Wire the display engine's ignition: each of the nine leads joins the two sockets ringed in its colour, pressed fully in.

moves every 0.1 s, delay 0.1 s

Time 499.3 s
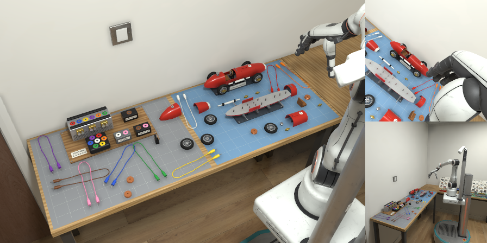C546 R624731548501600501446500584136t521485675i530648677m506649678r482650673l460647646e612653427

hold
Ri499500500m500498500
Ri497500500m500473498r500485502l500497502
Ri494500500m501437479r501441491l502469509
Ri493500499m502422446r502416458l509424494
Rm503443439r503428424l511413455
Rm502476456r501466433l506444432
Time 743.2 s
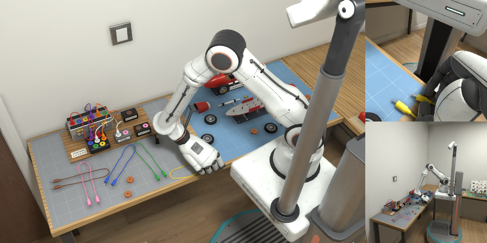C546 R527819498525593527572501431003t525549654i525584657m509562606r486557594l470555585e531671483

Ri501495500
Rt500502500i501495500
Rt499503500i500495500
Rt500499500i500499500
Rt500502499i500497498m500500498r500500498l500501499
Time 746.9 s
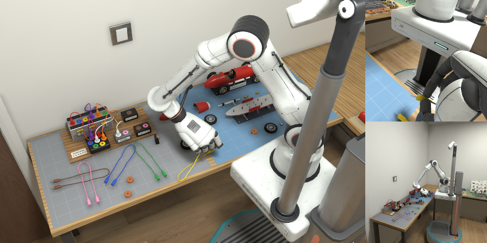C546 R523792500525593527572501431000t525552654i527578656m510564589r486561580l469559572e541657477

B506544500
Rt500506497i500494497 B507552500
Rt501504499i500496499 B508557500
Rm500500501 B509559500
B508555500
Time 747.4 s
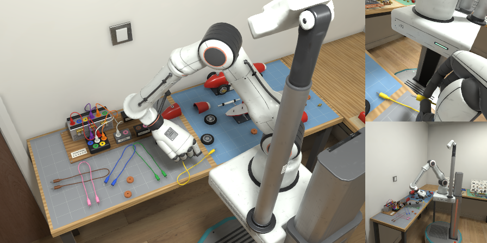C546 R498792489525593527572501431000t525552655i526578657m510564589r486561580l469559572e515657465

B507547500
B505537500
B504524500
B502511500
hold
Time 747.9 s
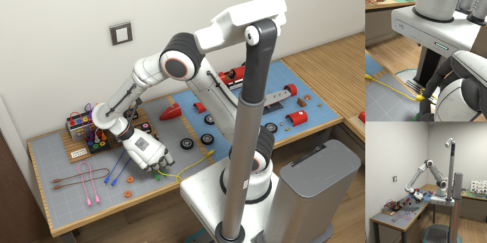C546 R478792480526593527572500431000t525552655i526578657m510564590r486561580l469559572e499657458

hold
hold
hold
hold
hold
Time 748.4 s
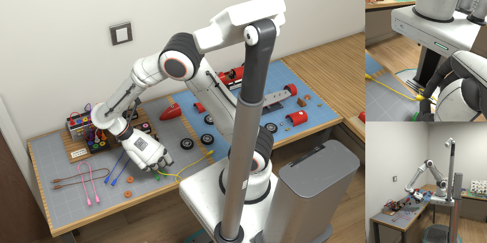C546 R479792480525593527572501431000t525552655i526578657m510564590r486561580l469559572e499657458

hold
R499498500498504503500
R496497501495508505500
R492495502491514509500t501505497i501495497
R489494502488519513500i500496498
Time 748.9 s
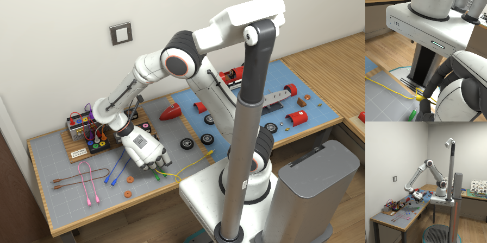C546 R476792480521596518564500423000t525552655i526577657m510564590r486561580l469559572e502656462

R488493502487522514500
R488494502486522514500t501506497i501495497
R486494502487521515500t500507497i501494496
R486494502487521516500t500508497i501493496m500500499
R485494502488521516500t501509496i502492496
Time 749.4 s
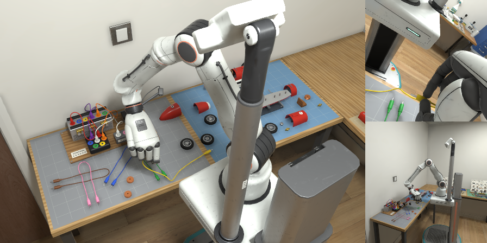C546 R467788479495599489529491405000t525552654i526578657m510564589r486561580l469559572e512654471

R484494503488522516500t501510495i502491495
R483494504489523516500
R483494505489523516500i502490495
R482495506490523516500
R483495507492523515500
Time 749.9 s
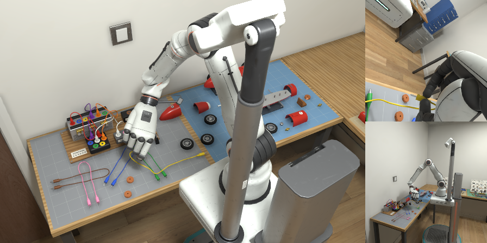C546 R455785481460589479492474404000t525552654i527577657m510564589r486561580l469559572e519654478

R482495508493524515500
R481495509494525515500
R480495511496525515500
R478495513498526514500
R477494515501526513500
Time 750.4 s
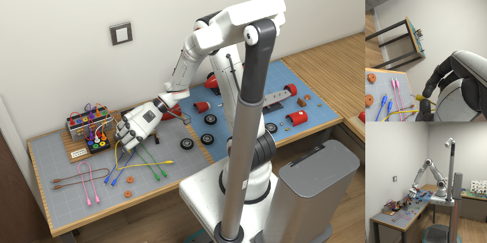C546 R442781488432573497459459419000t525552654i528577657m510564589r486561580l469559572e522654481

R475494516505526512500
R475494517508525510500
R475494518510524508500
R475493518512523506500
R476494519514522504500
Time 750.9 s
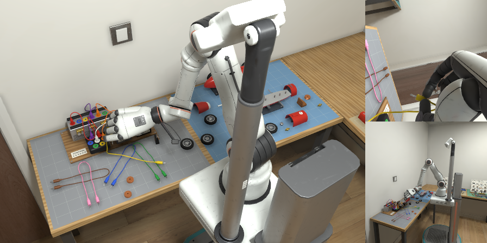C546 R427777501429559539432460438000t525552654i528577657m510564589r486561580l469559572e518652474

R476494519515521503500
R476495519515521501500
R478496518515521499500
R481498516514521498500
R483500514513521496500
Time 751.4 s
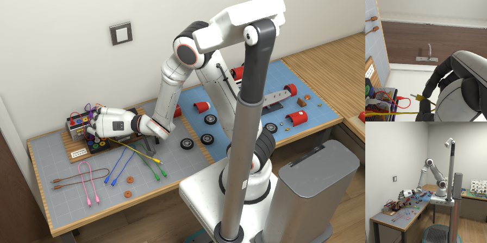C546 R415774515453543577412473461000t525552654i528577657m510564589r486561580l469559572e506654464

R489509508510522493500
R496518502508522491500
R499523497506520490500
R500524495503517490500
R501517494501511494500
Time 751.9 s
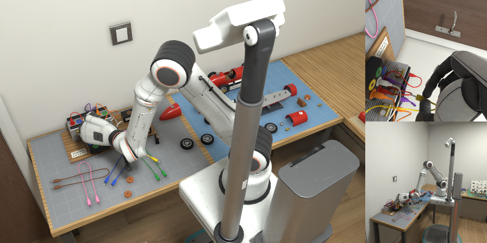C546 R414783518492537593400492495000t525552654i528577657m510564589r486561580l469559572e491663453

R501507496501505497500
Rt501509496i500492495
Rt501506497i499495497
Rt501505498i500495498
hold
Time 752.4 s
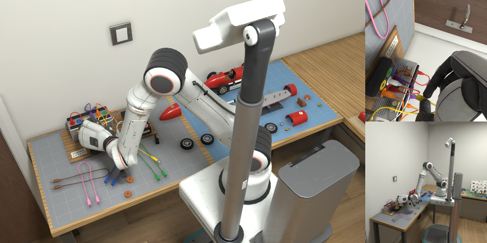C546 R414785517498536593400494500000t525552655i526577657m510564589r486561580l469559572e489664452

hold
R501499499
hold
hold
hold
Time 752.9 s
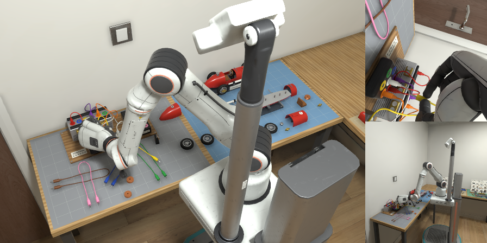C546 R414785517498536593400494500000t525552655i526577657m510564589r486561580l469559572e489664451

hold
hold
hold
hold
hold
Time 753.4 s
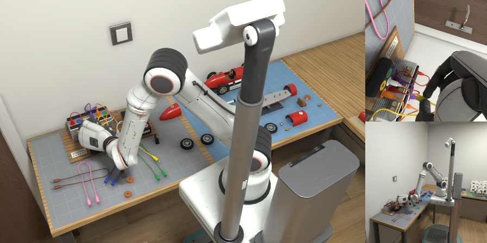C546 R414785517498536593400494500000t525552655i526577657m510564589r486561580l469559572e489664451

hold
hold
R501505499
R501513499500500499500
R501523499501500498500
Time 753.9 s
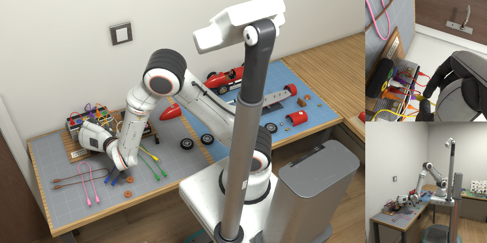C546 R414788517498536593400495500000t525552655i526577657m510564589r486561580l469559572e487666452

R501529499501500497500
R501525499i501495497
R501516500
R501509500
R502507500
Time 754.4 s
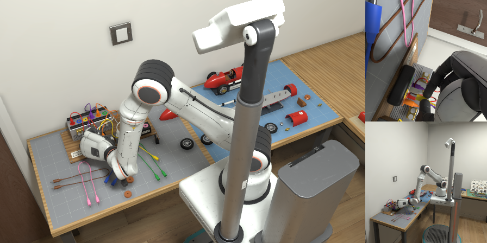C546 R414800517499535594400498500000t525552655i526577657m510564589r486561580l469559572e480675453

R501505500
R501504500
R501502500
hold
hold
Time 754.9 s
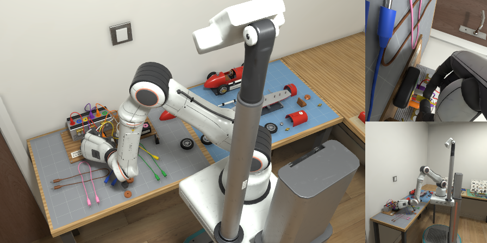C546 R414802517499535594400498500000t525552655i526577657m510564589r486561580l469559572e479677453

Rt501507497i501494497
Rt502511495i502490495m499499502r500500501l501500501
Rt503517491i503484490
Rt503523487i504479486
Rt504525486i504477484m500501500r500500499
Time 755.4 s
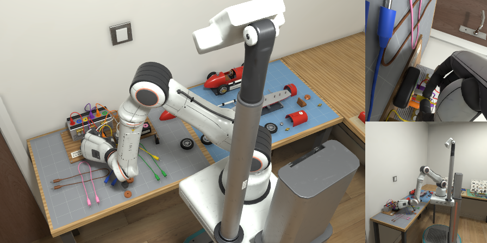C546 R414802517499535594400498500000t525552655i528577657m509563590r486561581l469559573e479677453

Rm500501499l500500499
Rt504524487i504478485
R501500500t505525486i505477485
R501501500
R502501500m500500499
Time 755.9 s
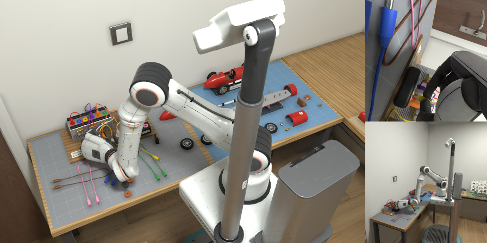C546 R414802517499535594400498499000t524552655i526577657m509564590r486561580l469559572e478677453

R502502500i505477484
hold
R502502500
R502503500
hold
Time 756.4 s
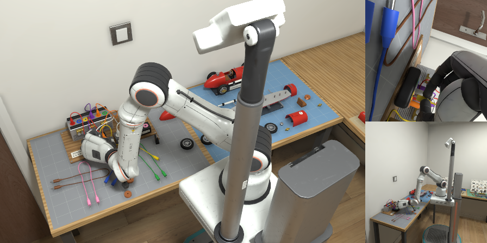C546 R414802517499535594400498499000t524553655i526577657m509564589r486561580l469559572e478677453

hold
hold
hold
R502502500500500501500
R502504500500500503500
R503506500500500503500
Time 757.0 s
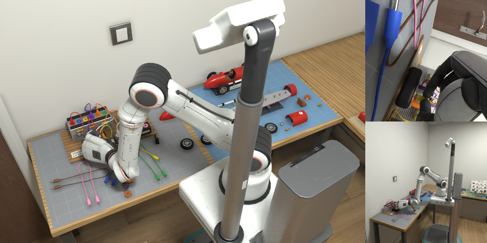C546 R414803517498535594400496499000t524553655i526577657m509564589r486561580l469559572e478678453

R503507500500500502500
R503509500500500502500
R503510500
R503511500500501501500t505524486
R503509500
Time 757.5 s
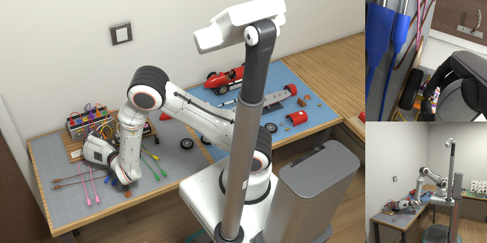C546 R414805517497535594400492499000t523553655i526578657m509564589r486561580l469559572e476681454

R503509499499500501500
R503509499499500500500
hold
hold
hold
R502503500t504513494i503487493
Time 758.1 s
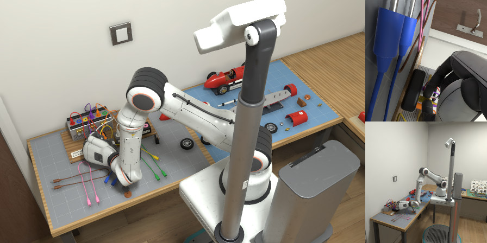C546 R414806516496535594400491499000t520553654i526578658m509564589r486561580l469559572e475682454

R502500500t501500500i500499500
R501499500t499499500i499501500
Rt499498500i499502500
Rt500498500i500503500
Rt500497500i499503500
R501498500t502490501i498509499m500498506r500499502l501498504
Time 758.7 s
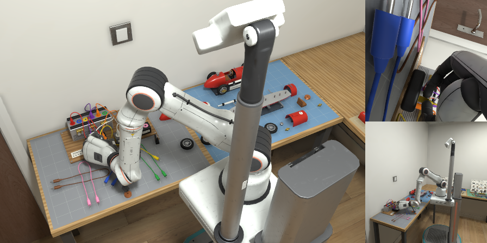C546 R414806516497535594400492500001t520550655i526581658m509564589r486561580l469559572e476681453

Rt503492500m500497510r500497509
Rt503496500m500498512r500499507l501498509
Rm500500509r500499504l501499507
Rt501502500m500500503r500500503
Rm500500503l500500502
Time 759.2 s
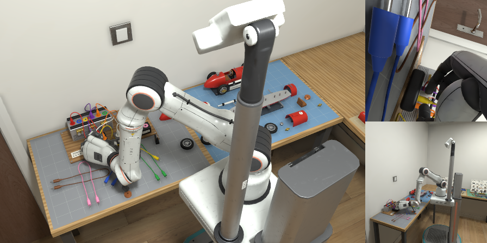C546 R414805516497535594400492500010t524544655i525589657m509561602r486559587l469556581e476681453

Rm500500503r500500503l500500502
Rr500500503
R502494498m500501502r500500503l501500502
R502486496l501499501
R502480487499498501500r500499502
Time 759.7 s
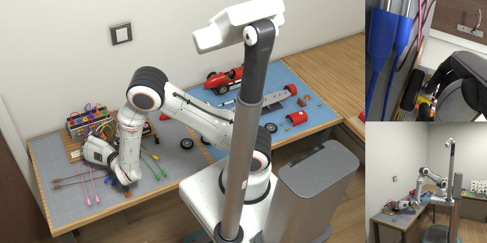C546 R415804516497535594400492500009t524545655i525589657m509561605r486558592l470556584e477678453

R503479474497495503500
R507481473493491506500
R514486484487487510500
R521491495481485512500
R525494500478485512500
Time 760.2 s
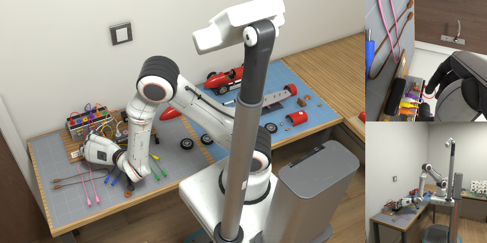C546 R418795505477547585403479485009t524545655i525589657m509562605r486557593l470555584e489665455

R527496502476488511500
R528498503474490510500
R529499504472491509500
R530501505472492508500
R529502506472492507500
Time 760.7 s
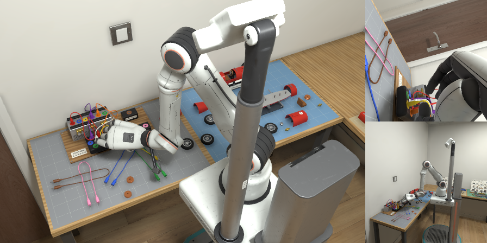C546 R431795505451572550413454482009t524545655i525589657m509562605r486557593l470555584e506660476

R529503506472491506500
R528503507474490504500
R527504507476488502500
R526505507479486499500
R525506508482483496500
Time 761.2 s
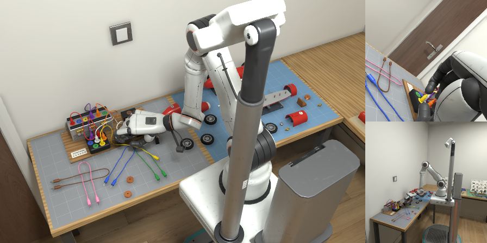C546 R445797505441581502420441490009t524545655i525589657m509562605r486557593l470555584e521665495

R523506507485480493500
R521506506489477489500
R519506506493475486500
R515505505498475484500
R512505503501476482500
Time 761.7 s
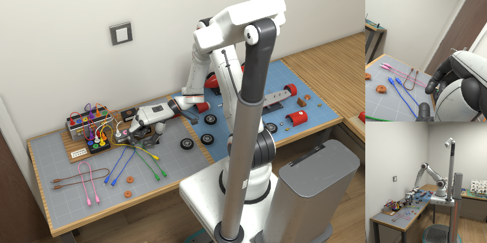C546 R457801506464586465418453469009t524545655i525589657m509562605r486557593l470555584e523670502

R510505502503477481500
R508505501505478481500
R505505500507479481500
R502505499508480481500
R500504499508484484500
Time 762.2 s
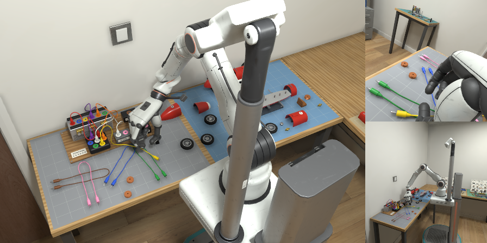C546 R464805507510594467427484433009t524545655i525589657m509562605r486557593l470555584e511673498

R499503499507488488500
R500501499504493493500
R501500499
hold
hold
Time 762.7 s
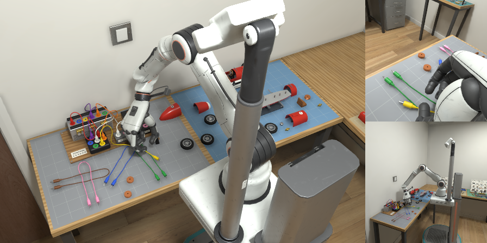C546 R464806507529593477437501422009t524545655i525589657m509562605r486557593l470555584e506674495

R505503496
R510508492500499501500
R513518490500498500500
R513525491500498500500
R508524493
